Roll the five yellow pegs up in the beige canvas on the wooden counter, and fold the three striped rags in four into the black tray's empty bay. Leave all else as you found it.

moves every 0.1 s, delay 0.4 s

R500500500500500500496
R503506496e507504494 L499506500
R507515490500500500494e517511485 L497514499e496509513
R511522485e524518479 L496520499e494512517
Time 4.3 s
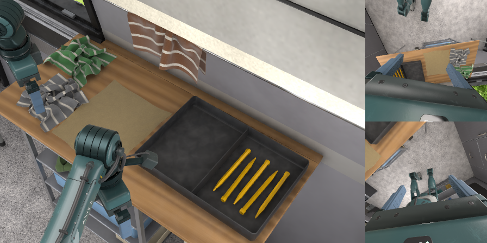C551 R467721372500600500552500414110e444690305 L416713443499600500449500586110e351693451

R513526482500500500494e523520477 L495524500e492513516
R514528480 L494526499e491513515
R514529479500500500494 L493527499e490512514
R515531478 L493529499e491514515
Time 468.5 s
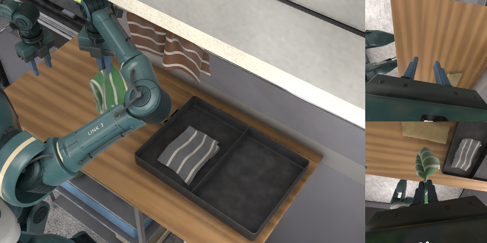C551 R448748498500600500596500473008e484707432 L390788537500600500568500574040e319713550

R491502512501511500500
R492502511500509500500
R492502510500508500500
R493502509500507500500
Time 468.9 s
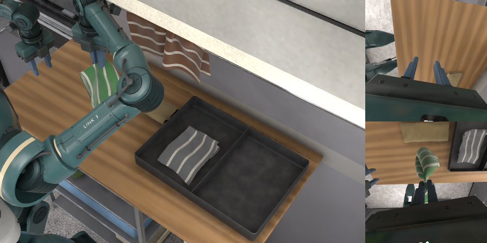C551 R443749504500600500589500455008e480704438 L390787537500600500568500574040e319713550

R495501507500506500500
R498500504500504500500
hold
R500500500
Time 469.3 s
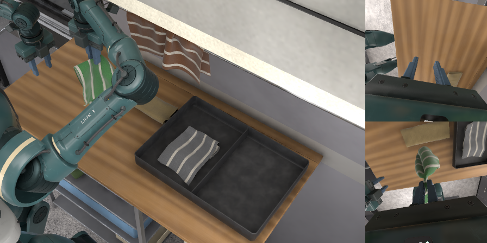C551 R440750508500600500583500444008e476703443 L390788537500600500568500574040e319713550

hold
hold
hold
hold
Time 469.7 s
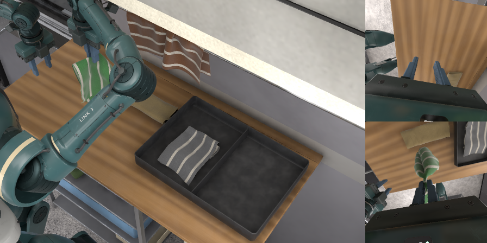C551 R439750510500600500580500439008e475703445 L390788537500600500568500574040e319713550

hold
hold
hold
hold
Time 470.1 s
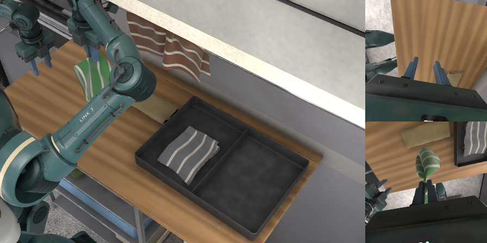C551 R439750510500600500580500439008e475703445 L390788537500600500568500574040e319713550

hold
hold
hold
hold
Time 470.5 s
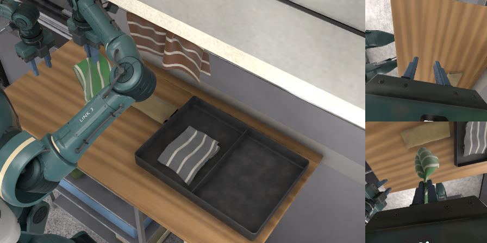C551 R439750510500600500580500439008e475703445 L390788537500600500568500574040e319713550

hold
hold
hold
hold
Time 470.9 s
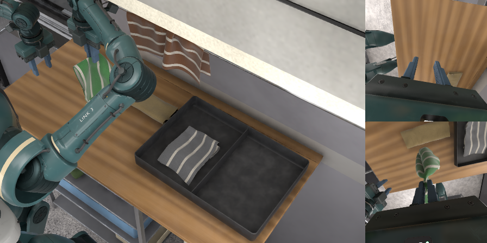C551 R439750510500600500580500439008e475703445 L390788537500600500568500574040e319713550

hold
hold
hold
hold
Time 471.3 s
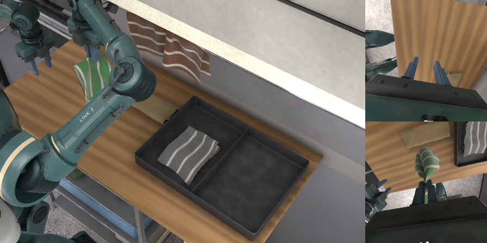C551 R439750510500600500580500439008e475703445 L390788537500600500568500574040e319713550

hold
hold
hold
hold
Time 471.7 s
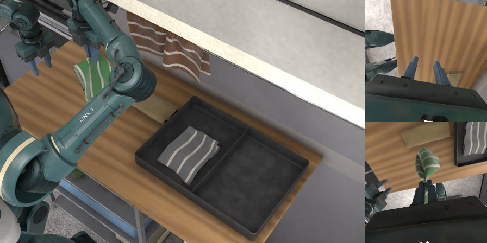C551 R439750510500600500580500439008e475703445 L390788537500600500568500574040e319713550

hold
hold
hold
hold
hold
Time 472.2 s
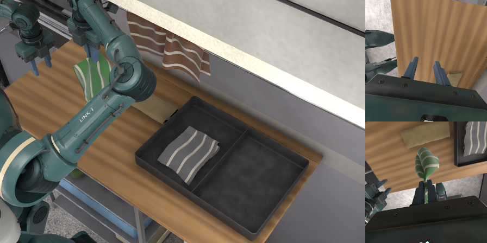C551 R439750510500600500580500439008e475703445 L390788537500600500568500574040e319713550

hold
hold
hold
R502502510501500499500
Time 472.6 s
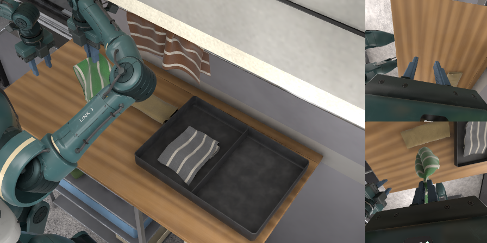C551 R439750510500600500580500439008e475703445 L390788537500600500568500574040e319713550

R505504520503500498500
R504508524504500497500
R502511523505500496500
R497515518505500497500
R492519512503500498500e495502509
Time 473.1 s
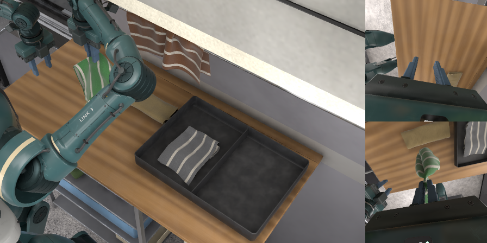C551 R439750511500600501580500439008e475703446 L390787537500600500568500574040e319713550

R489524506
R488527500
R487528491499500501500
R486527484498500502500
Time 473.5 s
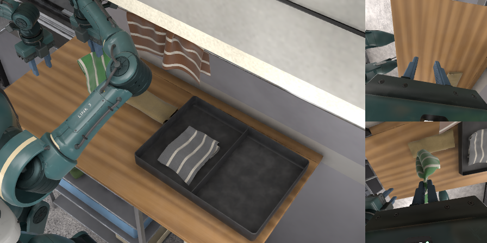C551 R440755521505600507580500439008e472705451 L390788537500600500568500574040e319713550

R485526479497500503500
R483526477497500503500e505505497
R483527478497500502500
R483527479497500502500
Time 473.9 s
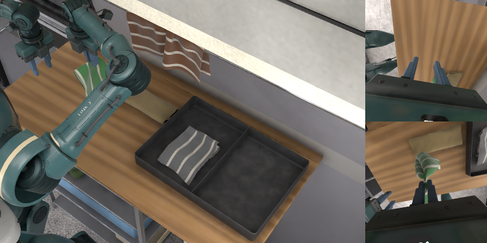C551 R435767521506600507580500439008e472708454 L390788537500600500568500574040e319713550

R484527480497500502500
R486526481497500502500
R486526482497500502500
R487526483498500503500
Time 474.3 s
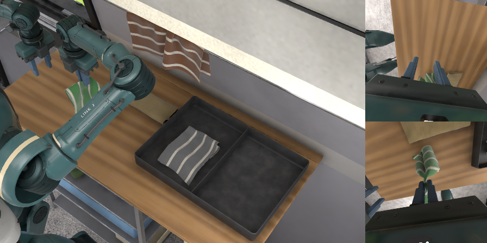C551 R428778512502600503580500439008e474711454 L390788536500600500568500574040e319713550

R488525484498499503500e500509505
R490524486497500502500
R491523488497500501500
R492522490498500501500
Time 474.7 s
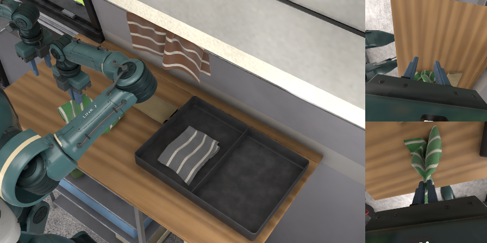C551 R421790504499600499579500439008e475715456 L390787537500600500568500574040e319713550

R493519491499500502500
R495516493499500502500
R497509496
hold
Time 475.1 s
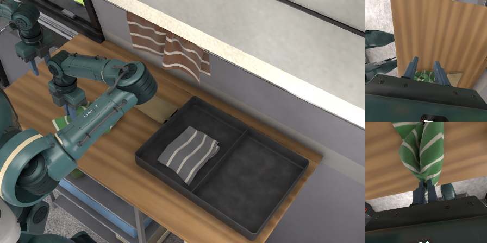C551 R417801498496600495580500440008e475720458 L390788537500600500568500574040e319713550

R500500500
hold
hold
hold
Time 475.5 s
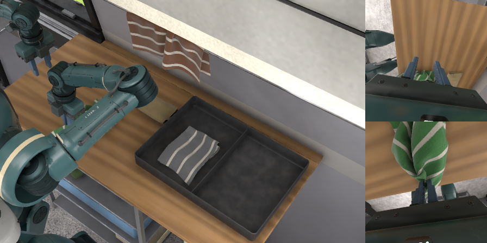C551 R414808495494600493579501439008e475724460 L390788537500600500568500574040e319713550

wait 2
R499508500
R497516500500500499500
R496519500501500499500
R497517501
R498511500
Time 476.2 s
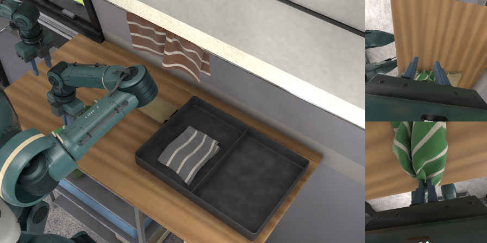C551 R414808495494600494579501439008e475724460 L390788537500600500568500574040e319713550

hold
hold
hold
R500499500500500500518
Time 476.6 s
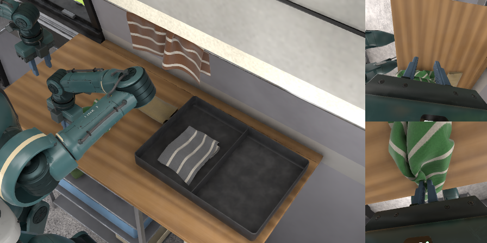C551 R413816495495600494580500439008e473728463 L390788537500600500568500574040e319713550

hold
hold
hold
hold
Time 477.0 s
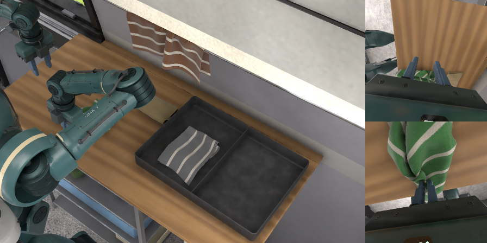C551 R413816495495600494580501439011e473729463 L390788537500600500568500574040e319713550

R501492501501496499500e498491499
R501483502502493499504
R501481501502490499500
R503483501501489500500
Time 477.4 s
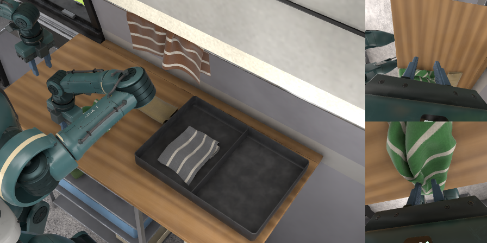C551 R413816495495600494580501439026e473728463 L390788537500600500568500574040e319713550

R506485501501489500500
R508486500501488500500
R511486499501487500500
R514486498501486499500
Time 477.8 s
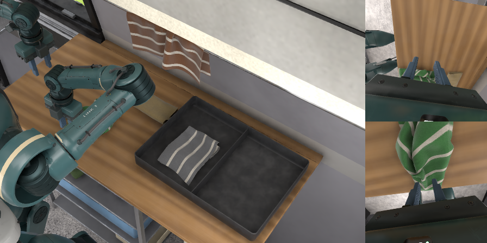C551 R413809495497600496586501449030e473724462 L390787537500600500568500574040e319713550

R516487498501486499503
R518487497501486499500
R520488497501485500500
R522490497501485500500
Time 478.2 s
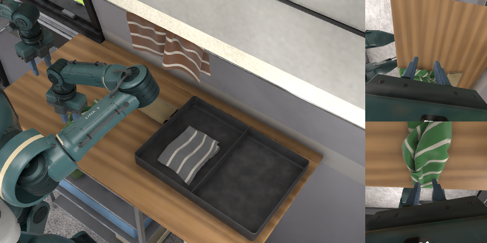C551 R417803495497600497594502466030e476722457 L390788537500600500568500574040e319713550

R522491497501485499500e510496482
R521492498501484499500e508496483
R519493499500484499500
R518495500500484499500
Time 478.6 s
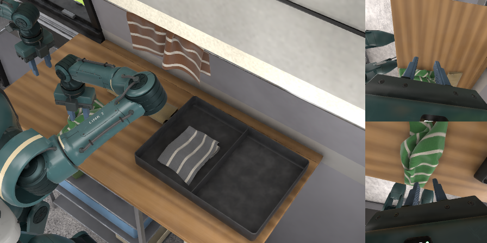C551 R426797494498600499599501488033e481720450 L390788537500600500568500574040e319713550

R517495501501484500500
R515496501500484500500
R514496502500484500500
R514496502500485500500
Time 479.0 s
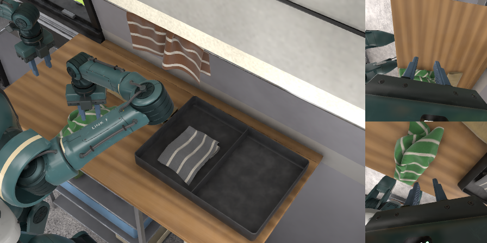C551 R434794493500600499599500512033e485719442 L390788537500600500568500574040e319713550

R514497502500485500500
R514498503500485500500
R513498503500486499500
R512498503500486499500e501498496
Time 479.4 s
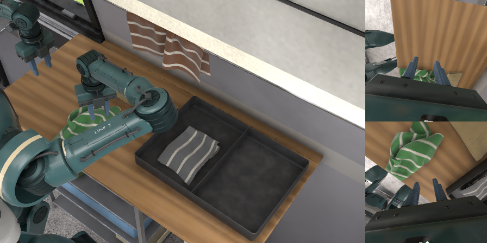C551 R441792494499600500593501536033e488720438 L390788537500600500568500574040e319713550

R511498503500486500500
R511498504500487500500
R510499504500489500500
R510499503500489500500
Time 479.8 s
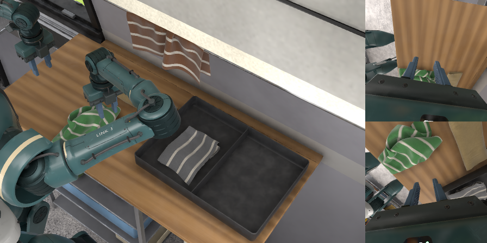C551 R447791495500600500583500555033e489722435 L390788537500600500568500574040e319713550

R509499503500490500500
R507500503500491500500
R504500502
hold
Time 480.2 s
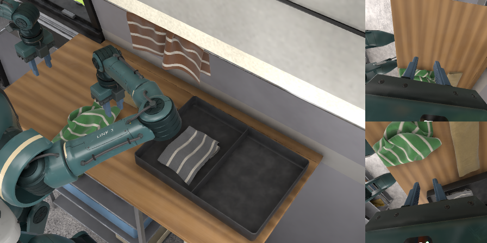C551 R452790496499600500571501570033e490722433 L390788537500600500568500574040e319713550

hold
R500500497501499499500 L512501499e513496500
R501500494 L524503498500499500496e526494500
R503500490500499500500 L533506497
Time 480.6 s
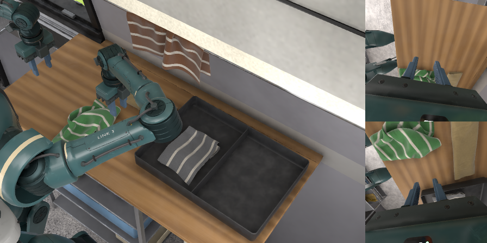C551 R454790497499600499564501577033e490723433 L390788537500600500568500574040e319713550

R503500488 L538509497500499500497
R504500486500499500500 L540513497500498499500
R505500484500498500500 L541517497500498499497
R506500484 L539520497e542511495
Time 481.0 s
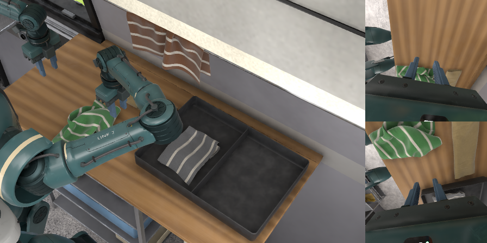C551 R454790495500600500563500578033e491723431 L397788536500600500567500574036e325712550

R506500484500499500500 L536523497500499500500e539513494
R506500484 L531525497499499500500e534516494
R506500485 L526525497498499501500
R506500487 L520524498
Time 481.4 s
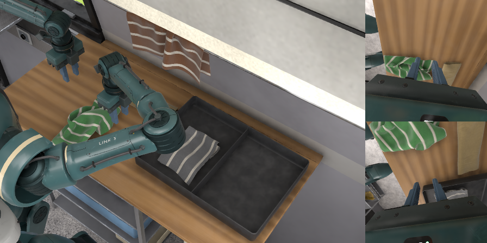C551 R456790489500600500561500579033e492724425 L414795535500600500565501576030e343715550

R506500490 L514521498499500500500
R503500494 L507512499
hold
L500500500500500500500
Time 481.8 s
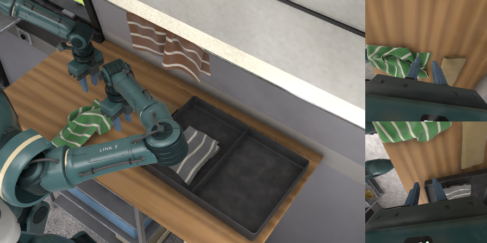C551 R459790482500600500560500580033e494725417 L427806533498600497564503576030e358722547

hold
L500501500
L501504499500501500500
L502509498500502500500
L502514497500503500500
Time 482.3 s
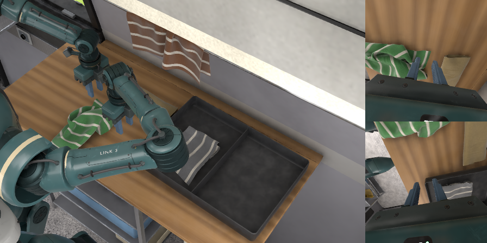C551 R460790480500600500560500580033e494725414 L430810533498600497564504576030e363727546

L502517497500503501500
L502517498500503500500
L501517499e505509499
L500515500e504507499
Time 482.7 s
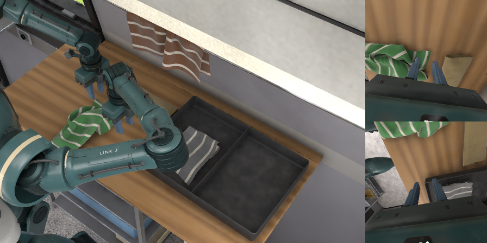C551 R460790480500600500560500580033e494725414 L430812532498600497566504575030e364728546

L500512500e503505499
L500507500
hold
hold
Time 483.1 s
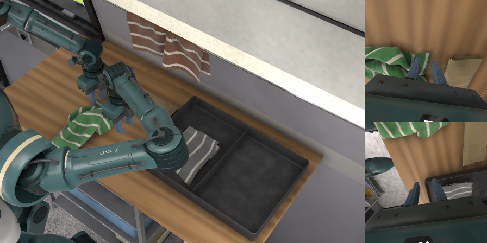C551 R460790480500600500560500580033e494725414 L431820531497600497568504573030e366732545

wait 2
L500502500
L500503500
L500504500
L500503500
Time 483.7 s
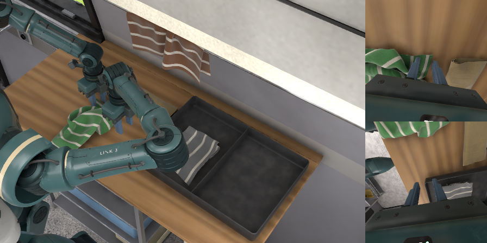C551 R460790480500600500560500580033e494725414 L431823531497600497568504573030e367734545

L500503500
L500504500
hold
hold
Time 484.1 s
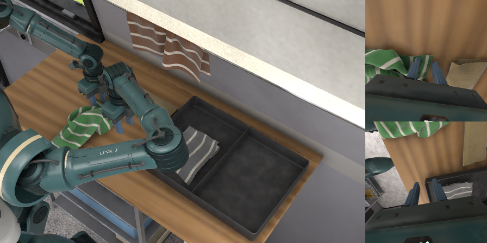C551 R460790480500600500560500580033e494725414 L431824531497600497568504573030e367735545

hold
L499503500500500501494
L499503499499500501500
L499503499499500501488
L499503499499500501500
L499504499499500501492
L499504499498501501500
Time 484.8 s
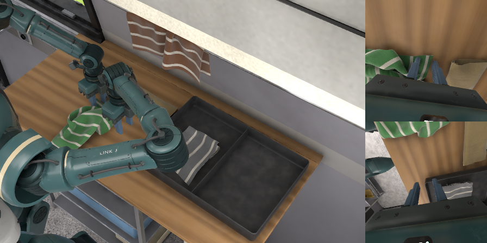C551 R460790480500600500560500580033e494725414 L431824531497600497568505573030e367735545

L499503500498501501496
L499503500499500501500
L499503500500500500503
hold
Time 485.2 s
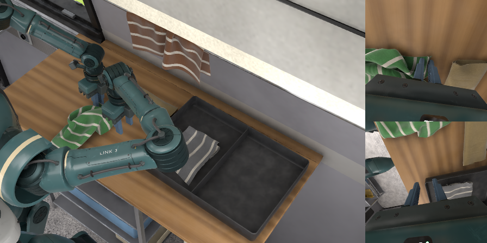C551 R460790480500600500560500580033e494725414 L431824531495600495568507573010e367735545

L499503499500500500495
hold
hold
hold
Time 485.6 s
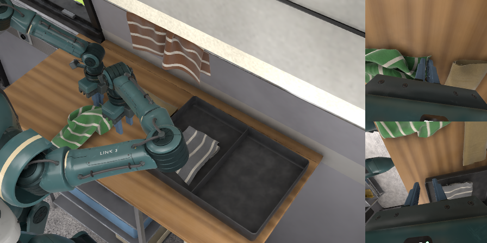C551 R460790480500600500560500580033e494725414 L431824531495600494569508572006e367736545

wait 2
L498497500502499499500
L497490501504499497500
L497483504504499497500
L494479506503498498500
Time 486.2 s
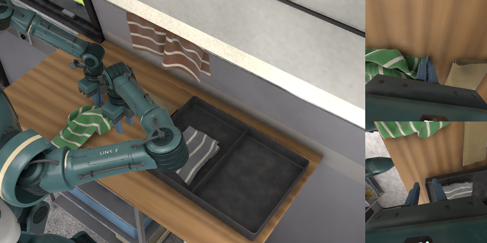C551 R460790480500600500560500580033e494725414 L431824531495600494568508573002e367736545

L490476508502498498500
L486473512501498499500e479481506
L481471517500498500500e476480506
L477471520500498501500e471481506
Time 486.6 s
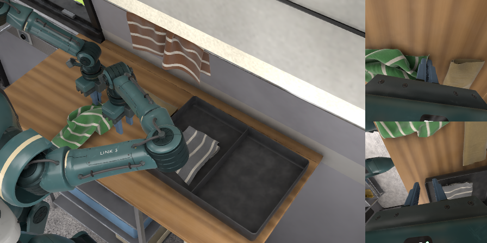C551 R460790480500600500560500580033e494725414 L430821531498600498568503573002e365732546

L474473521500498501500e468484506
L473476520500498500500
L473480521500498500500
L473484521
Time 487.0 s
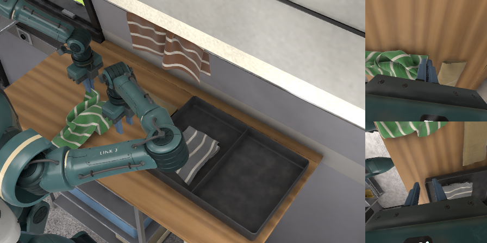C551 R460790480500600500560500580033e494725414 L424808537500600500565500576002e356724549

L473486521500499501500
L473488520500499501500e472495501
L475490519500498500500e474496500
L477492517e476499500
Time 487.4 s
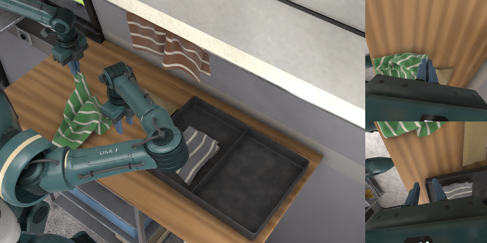C551 R460790480500600500560500580033e494725414 L412798546500600500563500578002e341718551

L480495515e480499499
L484497512
L491499507
L497500502500499500500
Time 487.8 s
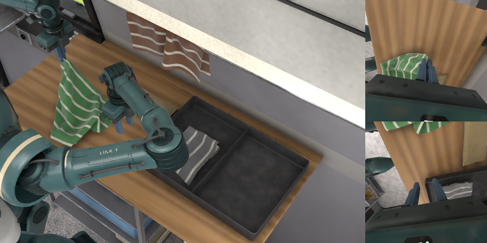C551 R460790480500600500560500580033e494725414 L402793554499600500562500579002e329717552

hold
hold
hold
hold
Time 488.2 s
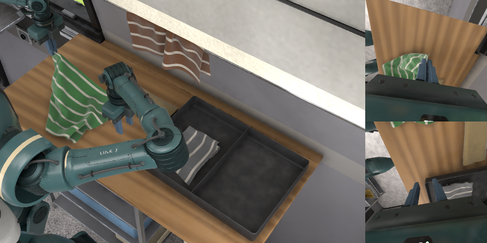C551 R460790480500600500560500580033e494725414 L394791560500600500561500579002e322717552

R499500503 L496496502501500500500
R497500506 L490492503
R494500508e498495510 L485489504501500499500
R493500509 L482487505502500498500
R492500511 L480486505502500498500
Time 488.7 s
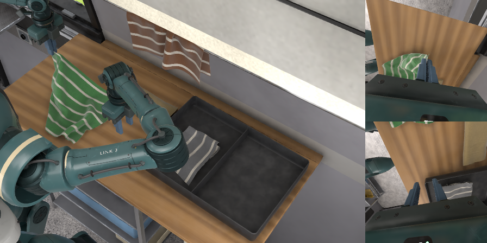C551 R460790480500600500560500580033e494725414 L394791560500600500561500580002e322717552

R491500512 L478484504502500499500
R492500512 L477484504
R492500512 L477485503501500500500
R491500512 L479486502e479498492
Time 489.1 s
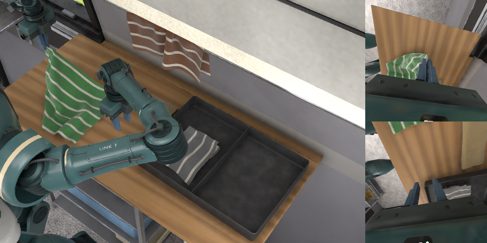C551 R458790484500600500560500580033e493724418 L387786562502600502561497580002e314716551

R492500512 L480487502
R494500510 L483490501
R495500507 L487493501
R497500504 L493495500
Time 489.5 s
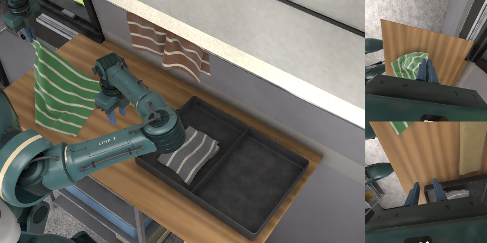C551 R454790489500600500561500580033e492723425 L378780563503600504561495579002e303717548

L498498500
L500500500
hold
hold
